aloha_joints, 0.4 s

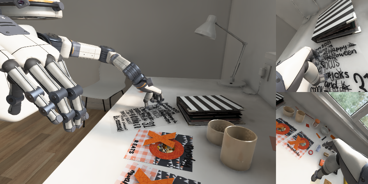R joints 92 75 -59 124 -98 92 -133, 400 -250 1020, 0 1 -100, 100 0 0, 96, tips 15 -12 123, 21 106 124, 4 106 125, -13 107 122, -28 104 102. L joints 64 58 -80 105 36 -86 98, 476 299 773, 0 1 -100, -68 -73 -1, 11, tips 17 -28 106, 18 -65 108, 6 -44 67, -10 -42 59, -22 -41 54. Torso joints 478. Camera 595 -440 1132, -24 91 -34, 97 25 -3
[1.115, 1.019, -1.400, 1.834, 0.632, -1.496, 1.715, 0.12, 0.017, -0.028, 0.106, 0.018, -0.065, 0.108, 0.006, -0.044, 0.067, -0.010, -0.042, 0.059, -0.022, -0.041, 0.054, 1.613, 1.307, -1.032, 2.162, -1.716, 1.608, -2.326, 1.00, 0.015, -0.012, 0.123, 0.021, 0.106, 0.124, 0.004, 0.106, 0.125, -0.013, 0.107, 0.122, -0.028, 0.104, 0.102, 0.478]

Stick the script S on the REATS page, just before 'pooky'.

[1.132, 0.994, -1.391, 1.839, 0.642, -1.518, 1.696, 0.08, 0.017, -0.029, 0.105, 0.018, -0.062, 0.107, 0.006, -0.044, 0.067, -0.010, -0.042, 0.060, -0.021, -0.040, 0.054, 1.612, 1.308, -1.032, 2.162, -1.716, 1.608, -2.327, 1.00, 0.015, -0.012, 0.123, 0.021, 0.106, 0.124, 0.004, 0.106, 0.125, -0.013, 0.107, 0.122, -0.028, 0.104, 0.102, 0.478]
